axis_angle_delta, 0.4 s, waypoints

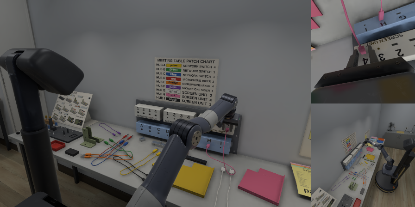R 754 -188 199, 53 0 -85, 1 100 1, 31. Base. Camera -268 -271 640, 85 45 -29, 46 -89 -1

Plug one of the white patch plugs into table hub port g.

position: -1.8 -0.1 1.9
base: 0.0 0.0 0.0
